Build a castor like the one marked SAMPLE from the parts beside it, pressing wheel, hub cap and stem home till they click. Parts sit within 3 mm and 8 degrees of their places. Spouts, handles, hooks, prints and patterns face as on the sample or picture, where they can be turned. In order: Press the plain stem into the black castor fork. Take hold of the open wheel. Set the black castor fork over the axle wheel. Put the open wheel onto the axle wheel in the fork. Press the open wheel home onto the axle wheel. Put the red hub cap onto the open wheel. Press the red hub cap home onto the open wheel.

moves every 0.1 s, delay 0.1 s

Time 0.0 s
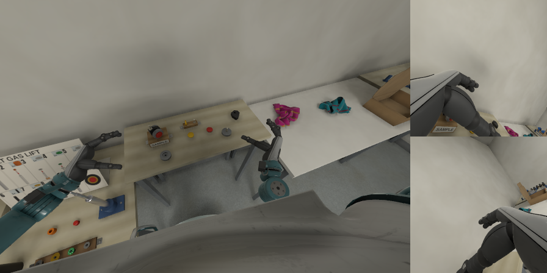C553 R549601333456512589585476546096t515488623i521606624m504606625e578601215 L427595308594510532529522407096t515512623i521394624m504394625e377575204

hold
B502497500
B506490500
B512480500
B518470499
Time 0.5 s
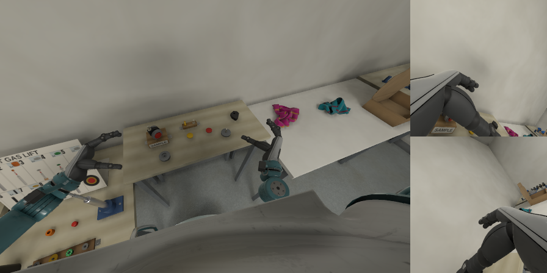C553 R549600334456512589585476546096t515488623i521606624m504606625e577601214 L427595309594510532529522407096t515512623i521394624m504394625e377575204

B523462499
B527455499
B531450499
B533447499
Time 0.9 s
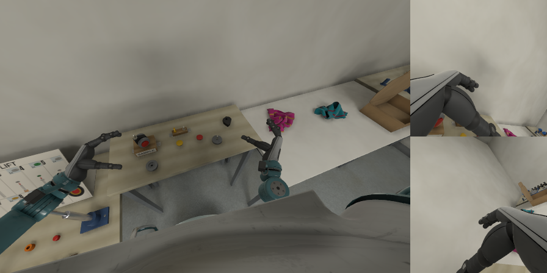C553 R549600334456512589585476546096t515488623i521606624m504606625e575601212 L427595308594510532529522407096t515512623i521394624m504394625e375575202

B533445499
B533445499
B532448499
B530452500
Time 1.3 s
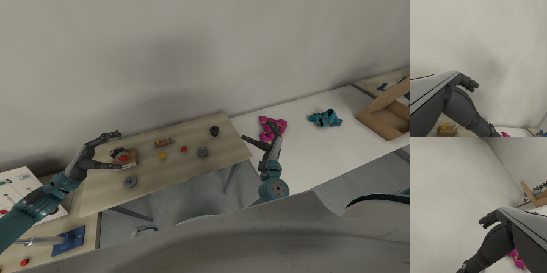C553 R549601334456512589585476546096t515488623i521606624m504606625e575601212 L427595308594510532529522407096t515512623i521394624m504394625e374575202

B526458500
B521465499
B516473499
B511482500
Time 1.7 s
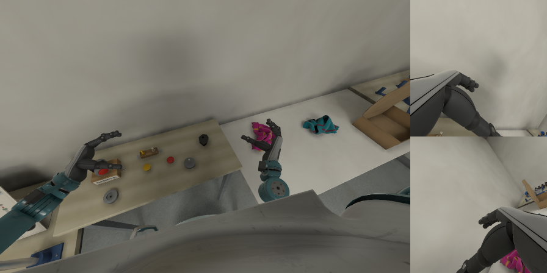C553 R549601333456512589585476546096t515488623i521606624m504606625e576601213 L427595308594510532529522407096t515512623i521394624m504394625e375575203

B505492500
hold
hold
hold
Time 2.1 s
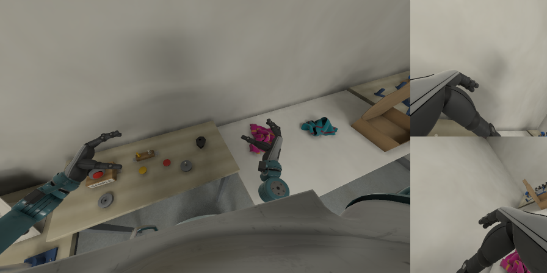C553 R549601334456512589585476546096t515488623i521606624m504606625e578601215 L427595308594510532529522407096t515512623i521394624m504394625e377575205

hold
hold
hold
hold
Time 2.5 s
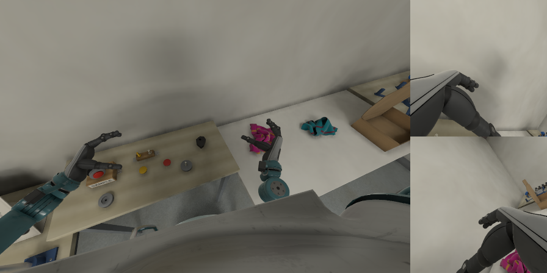C553 R549601333456512589585476546096t515488623i521606624m504606625e577601214 L427595308594510532529522407096t515512623i521394624m504394625e377575204

hold
Li499500500m500513500
Li496500500m500539491
Li495500500m501556468
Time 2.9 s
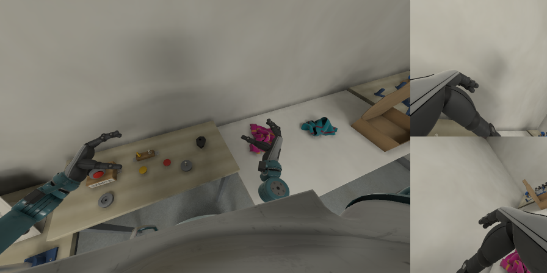C553 R549601333456512589585476546096t515488623i521606624m504606625e577601214 L427595308594510532529522407096t515512623i521394624m504402625e377575204

Li495500500m502546454
Lm502523460
hold
Li500499500
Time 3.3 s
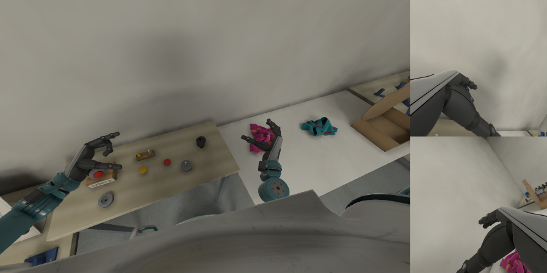C553 R549601334456512589585476546096t515488623i521606624m504606625e577601215 L427595308594510532529522407072t515512623i515395624m506456578e377575204

Lm500500498
hold
R499500501500499500500t500504501i500496501m500496500 L500502500500500501500t500496501i500504501
R495501502500496499500m500495500 L499506501499499504500t500490501i500509501
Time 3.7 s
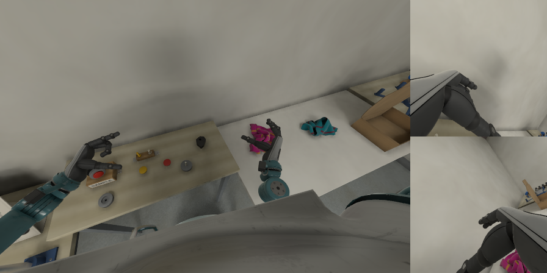C553 R549601334456512589585476546096t515488623i521605624m504606625e577601215 L427595308594510532529522407071t515512623i515395624m506456575e377575204

R488502504499492497500i500495501m500495500 L497514503499497509500t500489501i500513501
R479504508499486495500t500506500i500495500m500495500 L496525505498494516500t500487500i500510500
R471505512499480493500t500504500i500497500m500499500 L496535507497492523500t500488500i500510500
R464505515498475491500t500510502i500495501m500497500 L495542508496491528500t500488500i500511500
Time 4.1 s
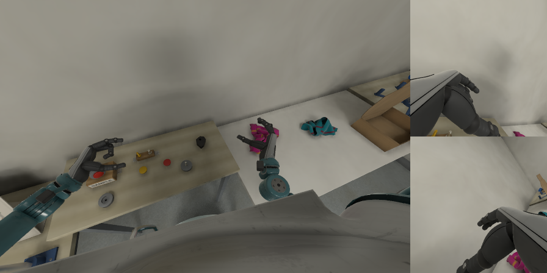C553 R542602336443516581576472559089t515495624i521598626m504600625e581601218 L426604310589527537531525408050t515498624i515410626m506456575e377575204

R460506516499472489500t500501500i500499500m500499500 L495546509495490530500t500487500i500511500
R460505516501472488500t500506500i500496500m500498500 L497547509495492531500t500488500i500510500
R461504514503473486500t500514501i500491501m500495501 L499545508494495532500t500494500i500502500
R463503513506474485500t500497500i500502500m500498500 L502543507493499532500t500493499i500509498m500500499
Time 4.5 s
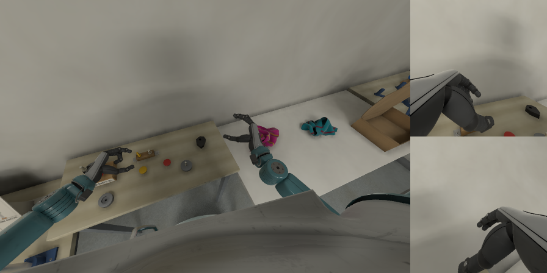C553 R524604342420527553542462582080t515501625i521594626m504598625e595601237 L423625314563564544529533410029t515483624i515423626m506456575e378578206

R465503512509475484500t500493499 L504540507492502531500t500502500i500502500m500500499
R466502511511476484500 L506537508491505531500t500498500i500504500m500501500
R468503510512476484500i500502499m500501500 L508532510491508531500t501490499i501510499m500500499
R472507508513477483500 L510525513491511530500t500499500i500501500m500500501
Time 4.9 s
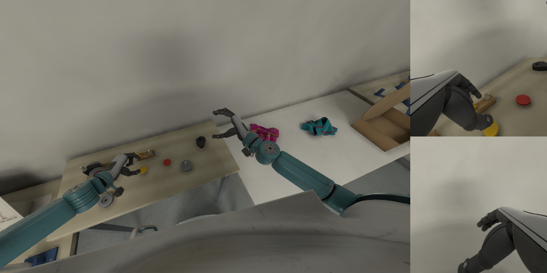C553 R508606345413541528500445584084t515497624i521597626m504596625e601597259 L424642317528590533510532406024t515481624i515427625m506457574e377579219

R478511505514479483500e486501527 L513518516492514529500t500496499i500505499m500499500
R484515501516480483500e483505518 L513511520493515529500t499503501i499496501m500500501
R488518499518481484500e483505515 L513503524495516528500
R490519499519481484500e485502516 L513495528497517528500
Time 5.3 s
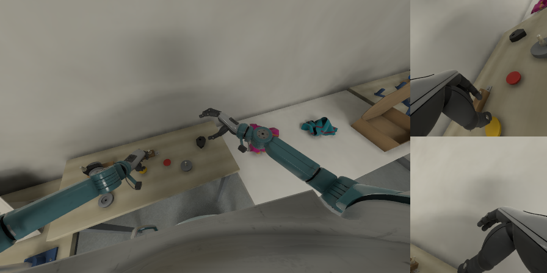C553 R500612346420558513462433564085t515497624i521597625m504597625e595597271 L428649324492597521479519404019t515478624i515430625m506456574e380579238

R491520498519481484500 L511491529498517526500i500499500
R492520498519481484500 L508492527498515522500
R493520498519482484500 L505495522498512517500
R495519500519482484500 L502499514499507511500e509494518
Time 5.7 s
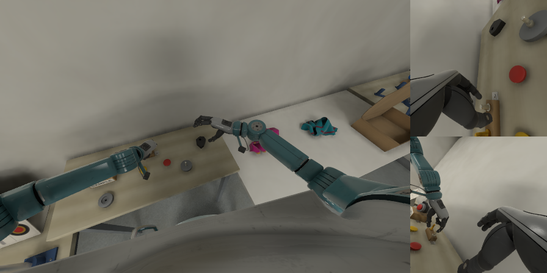C553 R497621346432573511432432529085t515497624i521597625m504597625e589598278 L431646336464590523453504412022t515479625i515428626m506457574e387577255

R498519501519482484500 L500502508500504505500e505496510
R501518503520483484500
R503518504521483485500 L499501500500500500500
R504517505521483485500 L500500499
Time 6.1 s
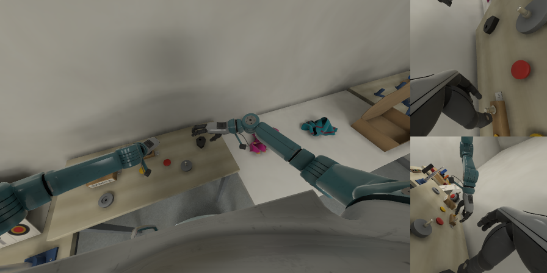C553 R497630347447583518415448491085t515497624i521597625m504597625e585595286 L430647339458587525448500414022t515479625i515428626m506457574e389575260

R504517505520483485500
R504517505520483485500
R503519506520484485500
R502522507519485487500
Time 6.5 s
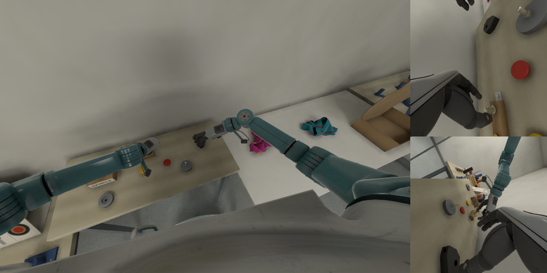C553 R499638350459586532413475457085t515497624i521597625m504597625e582592292 L430647339458587525449500414022t515479625i515428626m506457574e389576260

R499524509516487489500
R496525511511491492500
R494524511507495495500
R494519509
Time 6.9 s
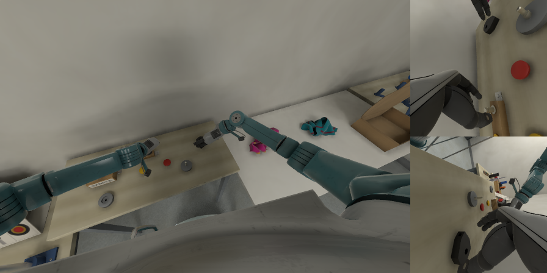C553 R499648354465583543420498440085t515497624i521597625m504597625e576591296 L430647339458587525449500414022t515479625i515428626m506457574e389576260

R496512506501500499500
R498505503
hold
hold
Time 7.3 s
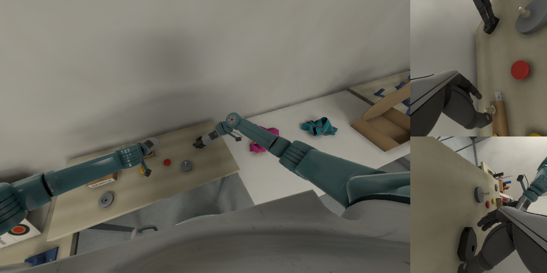C553 R497652356466583544421500439085t515497624i521597625m504597625e571591297 L430647339458587525449500414022t515479625i515428626m506457574e389576260

R499502501t500503500i500498500m500499500 L498503501t500497500i500502500
R497505503t500506500i500494500m500495500 L497506501t500493500i500505500
R495508505t500506500 L496509502i500505500
R494511505t500506500i500494500m500495500 L494510502t500494500i500506500
R494510504t500506500i500494500m500495500 L494509502t500495500i500506500
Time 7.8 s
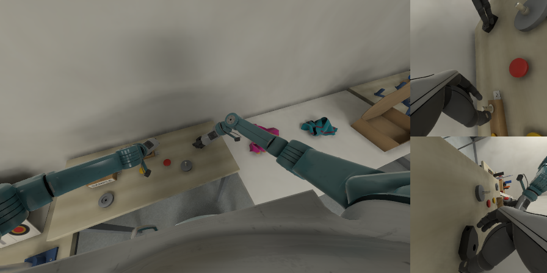C553 R496654358466583545421500439076t515502624i521592625m504593625e568591298 L429649340458588525449500414014t515474625i515432626m506457574e390576260

R496507503t500506500i500494500m500495500 L496507502t500495500i500506500
R498503502t500505500i500494500m500495500 L498504501t500495500i500506500
Rt500505500i500494500m500495500 Lt500495500i500506500
Rt500505500i500494500m500495500 Lt500494500i501506500
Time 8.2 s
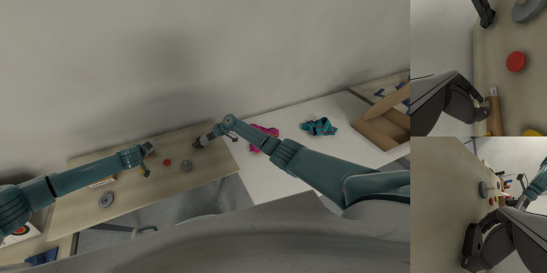C553 R494658359466583544421500439063t515508624i521585625m504587625e563591299 L427652340458587525449500414005t515468625i516439626m506457574e390577260

Rt500505500i500495500m500495500 Lt500494500i501506500
Rt500499500i500500501m500495500 Lt500496499i501504499
Rm500495500 Lt501490496i502511496m500500498
Rt500499500m500495500 Lt502484494i503516493m500500497
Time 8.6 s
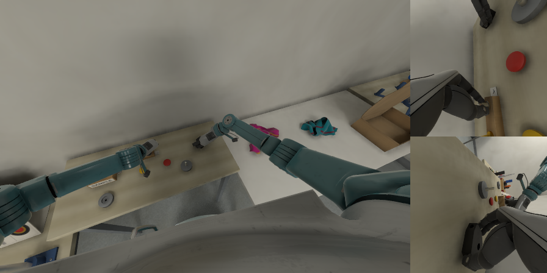C553 R494657359466583545421500439055t515511624i521581626m504581626e563591299 L427652340458587525449500414000t515465625i516442627m506457574e390577260

Rt500501500i500500499m500500499 Lt502482493i503517493m500500497
Rt500509500i500496499m500499499 Lt502482493i503518493m500500497
Rt501516499i500492499m500497499 Lm500500497
Rt501519498i500490499m500494499 Li501518493m500500497
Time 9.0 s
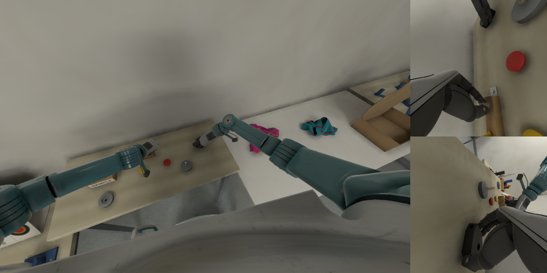C553 R494657359466583545421500439054t515511624i521581625m504579625e563591299 L427652341458587525449500414000t515463624i519443626m506457571e390577260

R500500500500499500500t501517498 Lt502483494m500500497
Rt501517498i499488499m500492499
L500501499500500501500t503483494m500500497
hold
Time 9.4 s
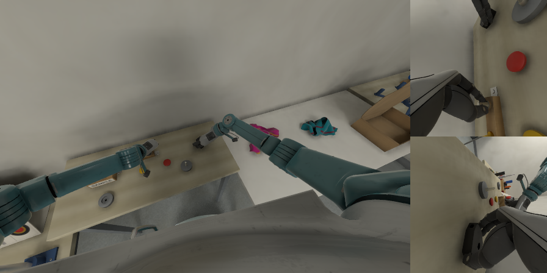C553 R494657359466583544421500439051t515513624i521580625m504579625e563591299 L427652341458587525449500414000t515463624i519443626m506456567e390577260

Lt504483494i500518492m500500497
hold
R500496500
R501491499498501500500 Lt504482494m500499499
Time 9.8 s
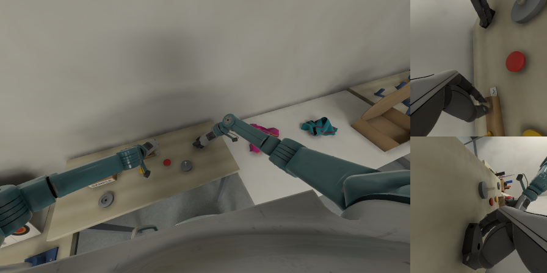C553 R494657359466583544421500439051t515513624i521580626m504578625e563591299 L427652340458587525449500414000t515463624i518444626m506456564e390578260

R503485496494504499500 L500497500
R505482493489506499500 L500493500
R508483488483510499500e516495503 L500487500
R511486485477513499500 L500481500
